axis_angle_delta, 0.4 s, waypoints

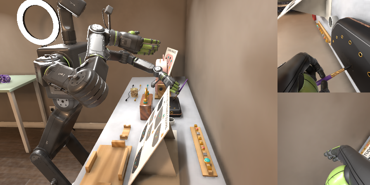R 412 -19 509, 45 89 -2, 82 -43 -38, 96, tips 15 -12 123, 21 106 124, 4 106 125, -13 107 122, -28 104 102. L 557 345 117, 82 3 -57, -6 100 -3, 0, tips 17 -35 106, 19 -54 108, 7 -45 63, -10 -43 56, -22 -42 51. Base. Camera 557 -863 577, -21 91 -35, 98 21 -5

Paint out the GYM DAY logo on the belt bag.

right position: 0.0 0.0 0.0; rotation: 0.97 -0.24 0.04 0.1
left position: 0.0 0.2 0.1; thumb: 0.1 -0.5 -0.2; index: 0.1 0.7 -0.5; middle: 0.0 0.0 0.0; ring: -0.1 0.0 0.0; little: 0.0 0.0 0.0
base: 0.0 0.0 0.0
